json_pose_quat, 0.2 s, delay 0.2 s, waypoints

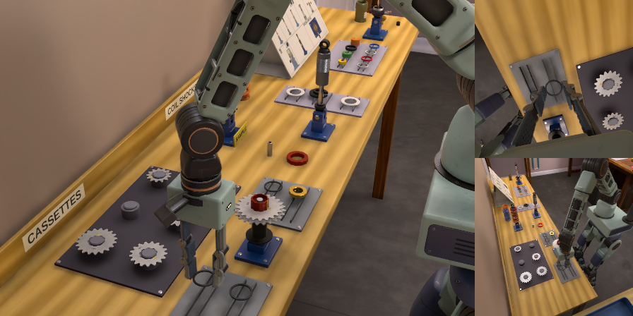R 439 196 62, 1 -1 -100, 100 -5 1, 40. Base. Camera 68 949 806, 32 -79 -53, -93 -38 0
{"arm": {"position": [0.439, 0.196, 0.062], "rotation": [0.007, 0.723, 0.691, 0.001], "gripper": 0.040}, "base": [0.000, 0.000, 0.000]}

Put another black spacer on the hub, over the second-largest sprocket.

{"arm": {"position": [0.421, 0.139, 0.137], "rotation": [0.004, 0.784, 0.620, 0.000], "gripper": 0.036}}
